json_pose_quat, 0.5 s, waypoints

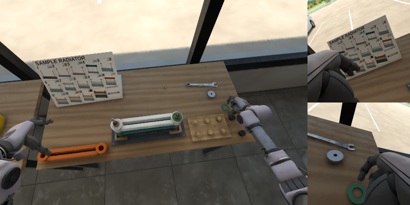R 430 -551 50, 11 24 -96, 84 -54 -4, 30, tips 15 15 108, 24 77 109, 5 44 74, -11 40 66, -27 37 59. L 450 311 336, 0 -20 -98, -100 0 0, 96, tips 15 12 123, 26 -105 124, 5 -106 125, -16 -106 122, -40 -102 103. Base. Head -17 64. Camera 219 -18 874, 42 -13 -90, -30 -96 0
{"right": {"position": [0.430, -0.551, 0.050], "rotation": [0.081, -0.870, -0.475, -0.108], "gripper": 0.030, "thumb": [0.015, 0.015, 0.108], "index": [0.024, 0.077, 0.109], "middle": [0.005, 0.044, 0.074], "ring": [-0.011, 0.040, 0.066], "little": [-0.027, 0.037, 0.059]}, "left": {"position": [0.450, 0.311, 0.336], "rotation": [0.069, 0.704, -0.703, 0.070], "gripper": 0.096, "thumb": [0.015, 0.012, 0.123], "index": [0.026, -0.105, 0.124], "middle": [0.005, -0.106, 0.125], "ring": [-0.016, -0.106, 0.122], "little": [-0.040, -0.102, 0.103]}, "base": [0.000, 0.000, 0.000], "head": [-0.300, 1.120]}

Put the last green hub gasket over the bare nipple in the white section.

{"right": {"position": [0.449, -0.572, 0.007], "rotation": [0.081, -0.870, -0.475, -0.106], "thumb": [0.015, 0.016, 0.108], "index": [0.023, 0.077, 0.110], "middle": [0.005, 0.044, 0.073]}, "head": [-0.298, 1.120]}
